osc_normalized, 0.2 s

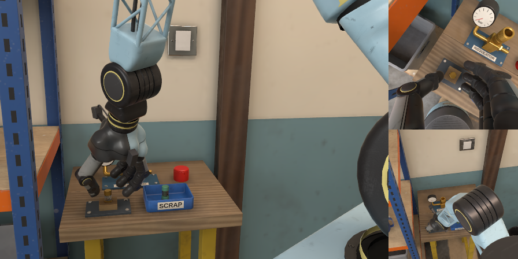R 693 1 65, 46 -6 -89, -3 -100 5, 42, tips 0 -34 176, 30 32 178, 0 32 178, -30 31 178. Camera -7 376 398, 72 -65 -25, -66 -75 3

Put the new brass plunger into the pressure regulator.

[0.005, 0.002, -0.054, 0.000, 0.000, 0.000, 0.44, 0.000, 0.000, 0.000, 0.000, 0.000, 0.000, 0.000, 0.000, 0.000, 0.000, 0.000, 0.000]
